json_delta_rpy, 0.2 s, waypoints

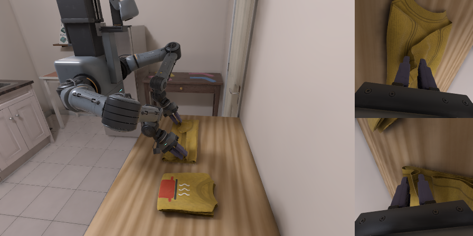R 469 -177 37, 72 0 -69, -69 0 -72, 21. L 408 134 47, 55 0 -84, 84 0 55, 21. Base. Camera 543 -886 624, -12 87 -47, 99 13 -2

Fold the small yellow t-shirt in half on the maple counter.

{"right": {"position": {"x": -12.9, "y": 0.5, "z": 6.2}, "rotation": {"roll": -0.1, "pitch": 3.0, "yaw": 0.0}}, "left": {"position": {"x": -9.8, "y": 0.7, "z": 5.4}, "rotation": {"roll": 0.0, "pitch": 3.3, "yaw": 0.1}, "grip": 0.25}}
